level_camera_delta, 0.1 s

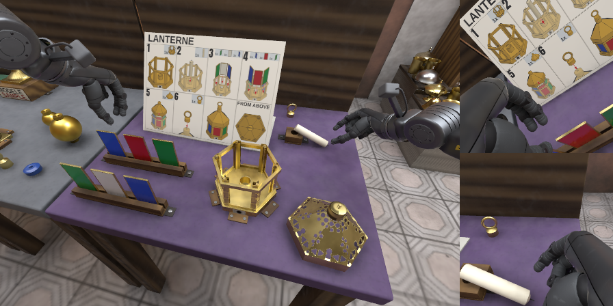R 292 393 475, -59 77 26, 40 0 92, 30, tips 15 15 124, 15 78 125, 6 44 74, -10 40 66, -21 39 60. L -271 275 414, 0 100 0, -24 0 -97, 19, tips 15 -29 125, 24 -64 126, 6 -64 125, -10 -40 66, -21 -39 60. Base. Head 6 32. Camera 452, -2 70 72, 100 2 0

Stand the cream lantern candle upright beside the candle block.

R486519508500499500494t500503500i500498500m499500500r499500500l500500501 L500500500500500500499t500500500i500500500m500500500r500500500l500500500 B500500500 E500500
